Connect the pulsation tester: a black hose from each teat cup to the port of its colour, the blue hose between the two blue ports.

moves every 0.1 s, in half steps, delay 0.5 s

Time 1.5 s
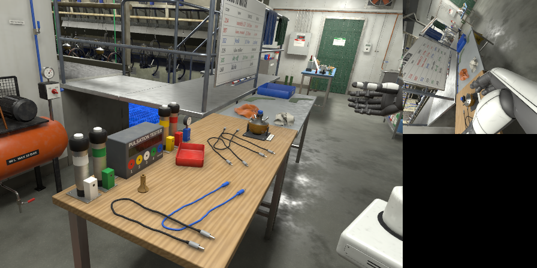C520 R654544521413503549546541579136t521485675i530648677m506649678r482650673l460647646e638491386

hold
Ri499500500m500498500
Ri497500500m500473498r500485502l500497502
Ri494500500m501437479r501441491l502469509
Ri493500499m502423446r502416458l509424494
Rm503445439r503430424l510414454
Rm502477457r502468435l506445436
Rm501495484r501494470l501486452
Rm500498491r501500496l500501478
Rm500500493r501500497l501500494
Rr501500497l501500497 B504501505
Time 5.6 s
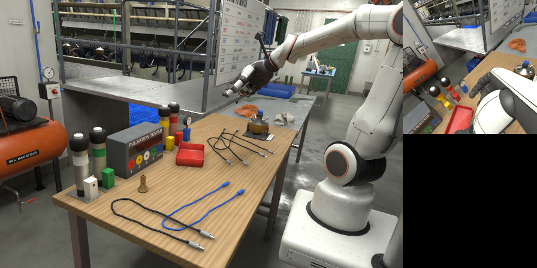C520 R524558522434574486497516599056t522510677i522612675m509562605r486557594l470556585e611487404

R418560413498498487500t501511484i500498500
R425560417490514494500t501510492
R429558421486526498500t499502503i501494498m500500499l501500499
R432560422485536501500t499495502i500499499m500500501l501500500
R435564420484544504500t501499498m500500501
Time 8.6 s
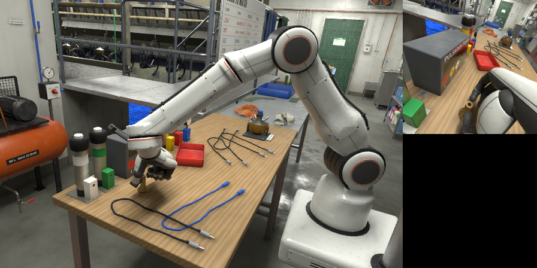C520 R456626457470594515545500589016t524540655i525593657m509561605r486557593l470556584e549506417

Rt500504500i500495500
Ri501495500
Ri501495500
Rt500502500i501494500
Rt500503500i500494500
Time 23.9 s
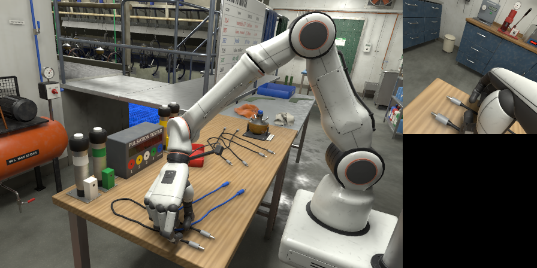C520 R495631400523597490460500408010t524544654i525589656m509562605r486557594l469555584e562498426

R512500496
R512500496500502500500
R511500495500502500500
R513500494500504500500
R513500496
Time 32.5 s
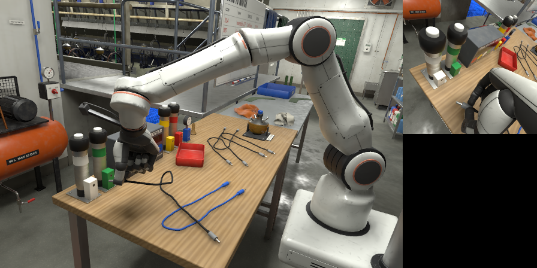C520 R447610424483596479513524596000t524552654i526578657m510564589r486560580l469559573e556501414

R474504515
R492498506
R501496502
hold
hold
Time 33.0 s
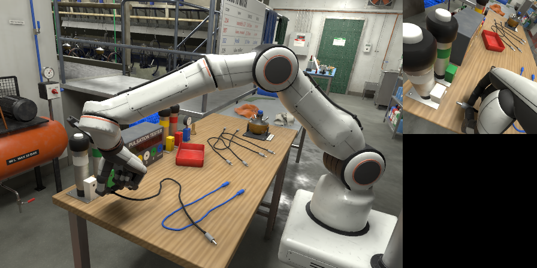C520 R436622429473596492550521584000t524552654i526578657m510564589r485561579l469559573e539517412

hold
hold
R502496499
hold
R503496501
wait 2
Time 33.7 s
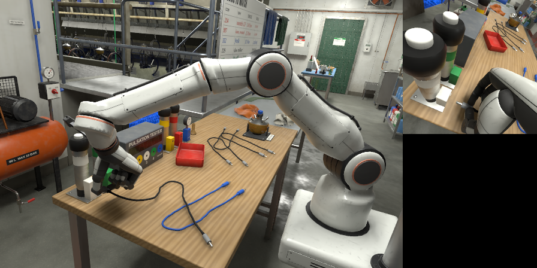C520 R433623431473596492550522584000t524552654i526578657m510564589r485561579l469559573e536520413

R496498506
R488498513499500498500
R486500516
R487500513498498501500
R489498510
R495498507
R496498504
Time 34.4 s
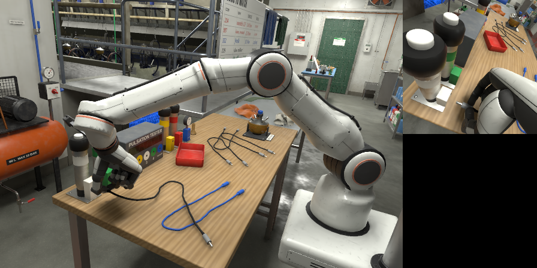C520 R433622431472596492550522584000t524552654i526578657m510564589r485561579l469559573e536520413

R497496504
R497496504
hold
R497496504
hold
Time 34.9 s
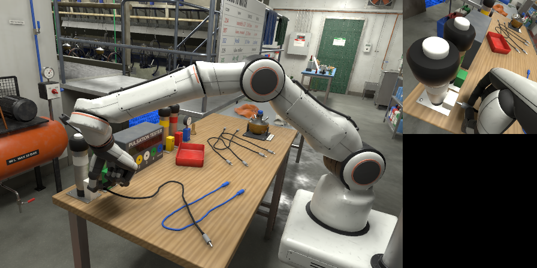C520 R429623434473596490549522584000t524552654i526578657m510564589r485561579l469559573e533524414

hold
R501496502
R504496500
R504494500
R504492498
R500494500
R499496503
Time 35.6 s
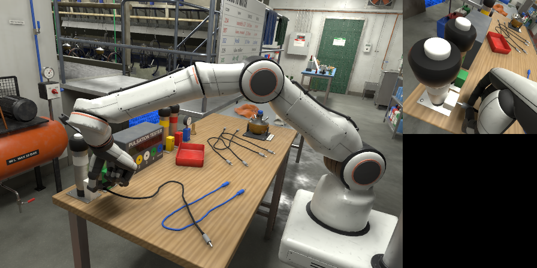C520 R429623434473596491549522584000t523553654i526578657m510564589r485561579l469559573e533524415

R497498504
hold
hold
R497496504500500500500
hold
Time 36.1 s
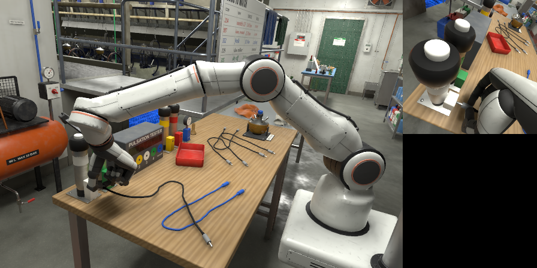C520 R429622434473596491549522584000t524552654i526578657m510564589r485561579l469559573e533524414

hold
R501496502
R505498502
R505502502
R505506502
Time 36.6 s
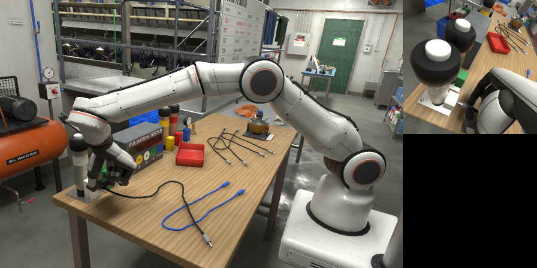C520 R429622434473596491550522584000t523553654i526579657m510564589r485561579l469559573e533524414

R502504504
R500500504
R499498503
R499498503
hold
hold
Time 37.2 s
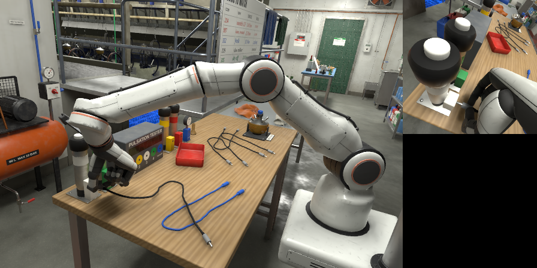C520 R429623434473596491549522584000t524552654i526578657m510564589r485561579l469559573e533524414

hold
R496496504
R490494507
R487494509
R484494508
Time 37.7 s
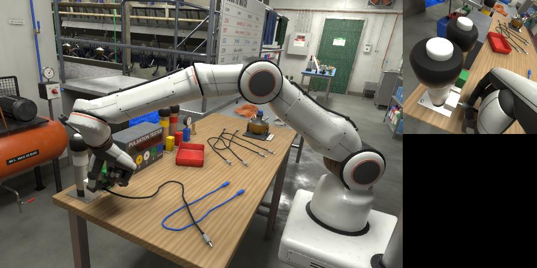C520 R428623434473596491549522584000t524552654i526578657m510564589r485561579l469559573e532525415

R486494507
R484494508
R479494508i506473480
R478492509
R478492509
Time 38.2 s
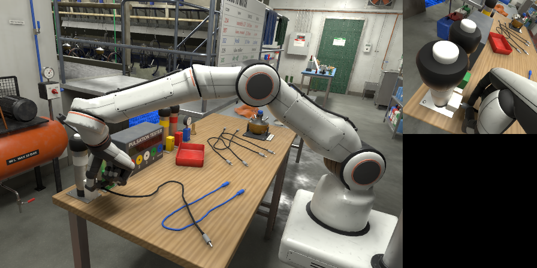C520 R427623435474596490550522584000t523553654i526579657m510564589r485561579l469559573e531526415

R478492509
R481492507
R479490508
hold
hold
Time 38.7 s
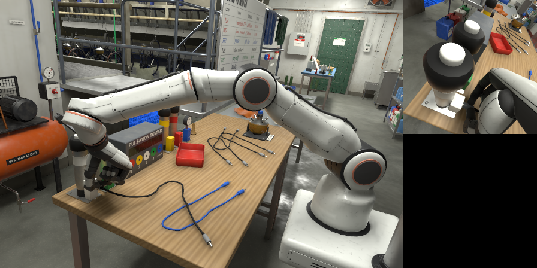C520 R425623436473596491550522584000t521554654i526580658m510564589r485561579l469559573e529529415

Rt509526484
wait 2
R493494504t505514493i503484491
R503496501t501500500i500499500l500500501
R504498500t500499500i500501500l500500501
Rt500499500i500502500l501500500
Rt500498500l501500500
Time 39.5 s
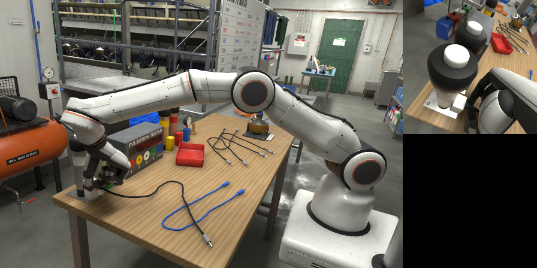C520 R424623436473596491551522583000t519555653i526580658m510564589r485561579l469559573e528531415

R504496498t500497500i500502500
R513486496t502490501i499508499m500499506r500498505l501498503
R522472491t504493501i499508499m499499508l500499505
R533460486i499505499m499499508r500498510l501497507
R542456481t503499500i500500499m499500508r500499507l500499505
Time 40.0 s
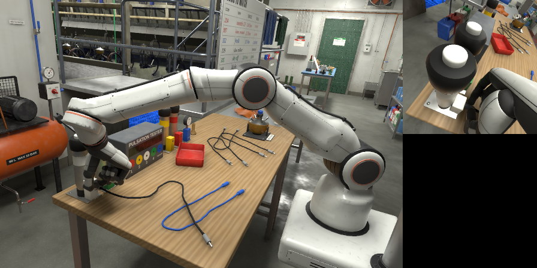C520 R424623436473596491550522584000t519553654i526582658m510564589r485561579l468559573e529529415

R540464482i500498500m500499508r500500505
R531476487t501500500m500498505r500500503l501500502
R517490494m500500503r500500503l501500502
Rm500501502l501500502
Rm500501502r500499502l501500502
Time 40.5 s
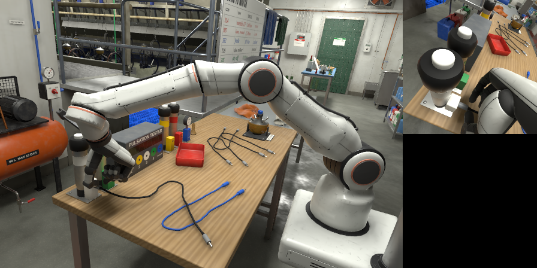C520 R428618434473596491549522584011t522545655i525590657m509563597r486558585l469558578e533523415

hold
Rl501499501 B500501500
B495508500
Rl500499501 B487520500
B479532500
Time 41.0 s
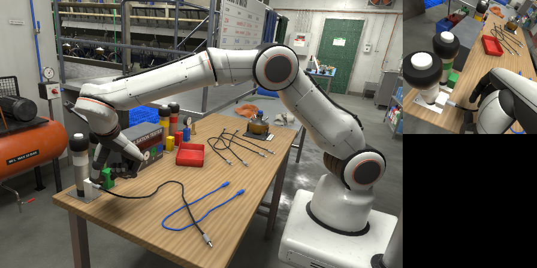C520 R434613431473596491549522584009t524544655i525589657m509561604r486558592l469557582e539516413

B473541500
B470545500
B471544501
B477536501
B484524500
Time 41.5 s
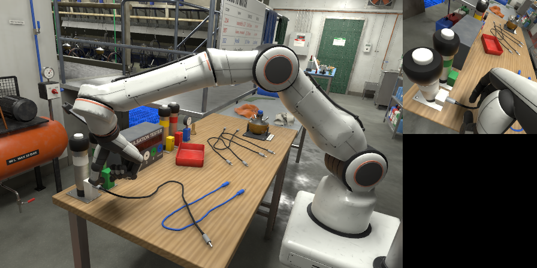C520 R435613427473596490549522584010t524544655i525589657m509562605r486557594l470556584e539516409

B493511500
hold
hold
hold
hold
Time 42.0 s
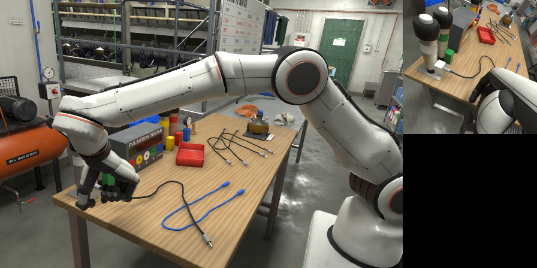C520 R438613399473596491549522584010t524544655i525589657m509562605r486557594l469555585e542517382

R514498502497490499500
R524500508495478498500
R529500513495464498500
R529500513494452496500
R528502511496440496500
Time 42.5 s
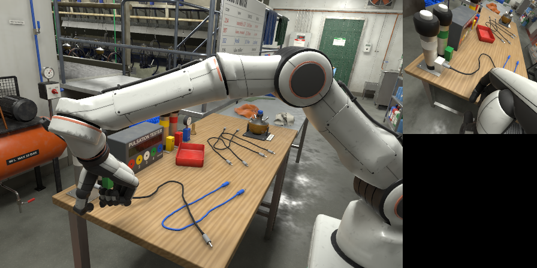C520 R438613397473596491549522584010t524544655i525589657m509562605r486557594l469555585e543517380

R528502511496432497500
R530500510497430499500
R530498510499430503500
R531500509501430506500
R535500507502430508500
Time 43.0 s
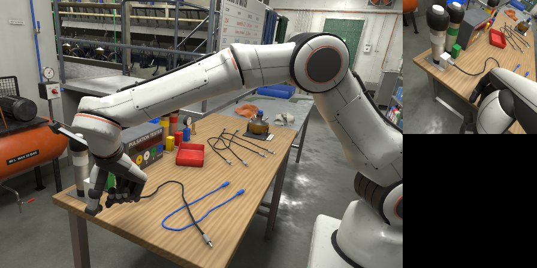C520 R443614398479596480527525593010t524544655i525589657m509562605r486557594l469555585e550509382

R538500508504432512500
R539500507505434515500
R544500507509442518500
R546500506513448516500
R550500506518450513500
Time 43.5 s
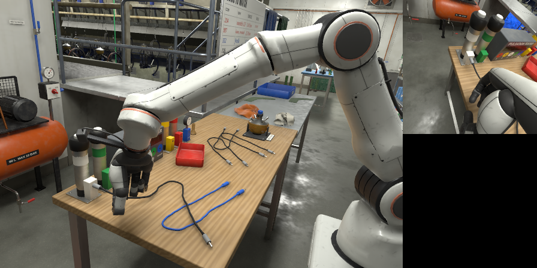C520 R452615399496595470464526589010t524544655i525589657m509562605r486557594l469555585e563499386

R556500505527444509500
R558500504529444504500
R555502504526450494500
R554502504521456489500
R551502508513464485500
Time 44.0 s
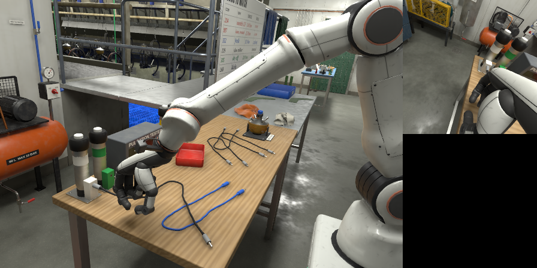C520 R462616401501597477418513555010t524544655i525589657m509562605r486557594l469555585e577492389

R550504511501470484500
R546504511494476483500
R546506511486478485500
R544508512480478487500
R545510513476476492500
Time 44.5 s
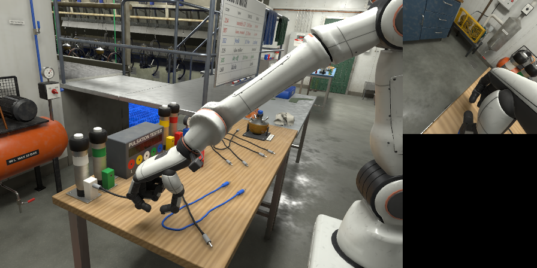C520 R477617404505600503401505512010t524544655i525589657m509562605r486557594l469555585e589489388

R545510513474472497500
R547512513474470502500
R551518513475470508500
R557526512476468514500
R547530505482476513500
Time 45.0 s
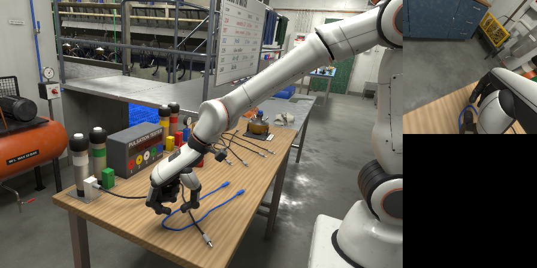C520 R490619406517599499402516487010t524544655i525589657m509562605r486557594l469555585e590488391

R530536496489488505500
R514528493
R507514496
hold
hold
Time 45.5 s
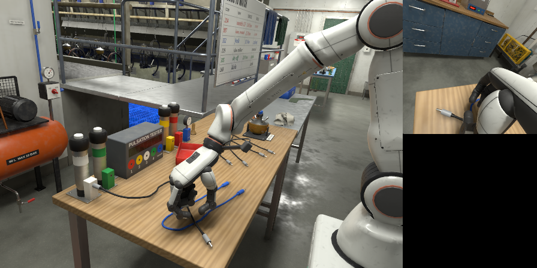C520 R503623409513598483410505457010t524544655i525589657m509562605r486557594l469555585e587490398

hold
hold
hold
R500500500
hold
hold
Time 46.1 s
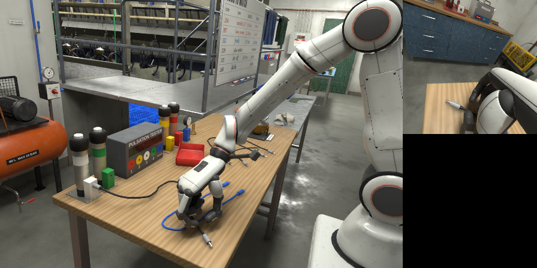C520 R507629408512597479412500452010t524544655i525589657m509562605r486557594l469555585e584492402

R502498499
R506500490
R513504482499500503500
R517508476
R519512475
R513520478500498500500
R506524486
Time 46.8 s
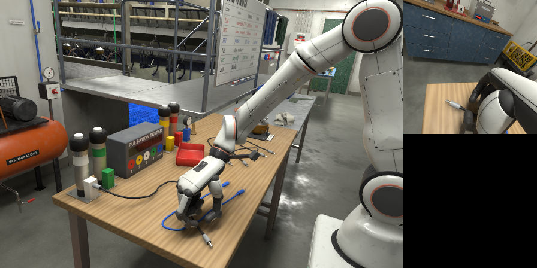C520 R507629408512597479412500452010t524544655i525589657m509562605r486557594l469555585e584492402

R504524494
R503520496
hold
hold
R502502499
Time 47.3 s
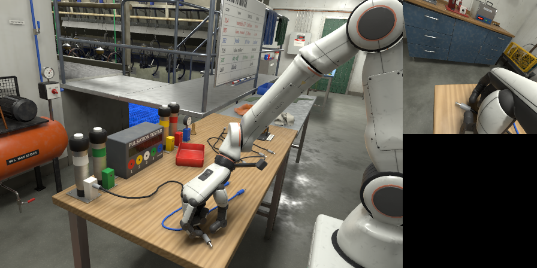C520 R511633402511597479413499452010t524544655i525589657m509562605r486557594l469555585e585491400

Rt500502500i500497500
Rt500504500i500495500
hold
Rt500503500i501495500
Rt500503500i501495500
Ri501495500
Rt500503500i500498500
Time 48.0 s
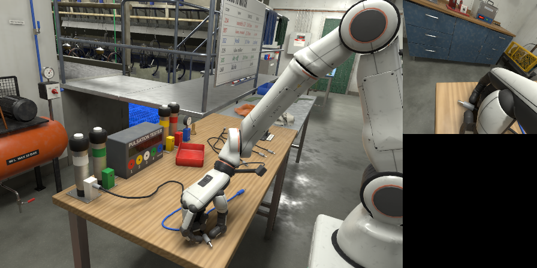C520 R511636401511597479413499452009t524545654i525588657m509562605r486557594l469555585e582492402

Rt501508496i501491495m500500498r500501498l501500498
Rt503519490i504481488m500500495r500500496l501501496
Rt504526485i506474482r500500496
R501496502t503524487i505477485m500500495r500500496l501501496
R501480502t503521490i505479488m500500496r500500496l501501496
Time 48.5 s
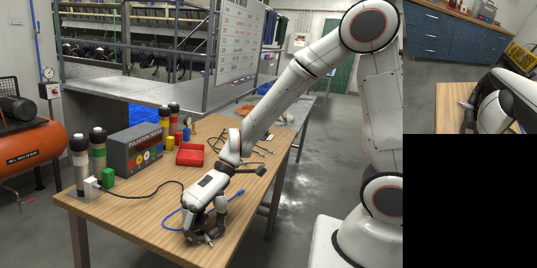C520 R511636401511597479413499452001t524549654i526581657m509562605r486557594l469555585e582492402

R502460499t502516493i503483491m500500496r500501496
R502438499t502512495i503487493m500500496r500501496l500501497
R502422499m500500496r500501496l500501497
R503408501t504516493i497485491m500500496r500501496l500501497
R503406501t505519491i501482489m500500496r500501496l500501497
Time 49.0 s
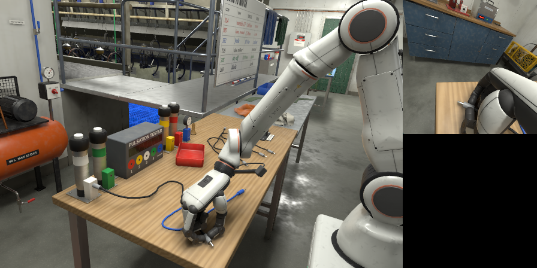C520 R511636401511597479413499452000t524552652i526579655m509562600r486557589l470556580e582492402

R503422501t505522489i500479487m500501496l500501497
R502450499t506524487i498477485r499502498l500501498
R500476500t506527484i505475483m500502498
Rr499502499
Ri505475483
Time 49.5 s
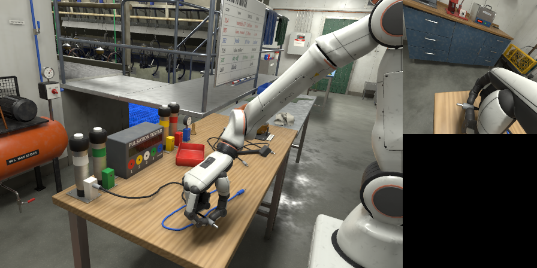C520 R511619401510597479412499452000t523552653i531579656m509562593r486558583l469558575e594488394

hold
R501496502
R498480510502504499500
R492462520503510496500
R487436533506522495500
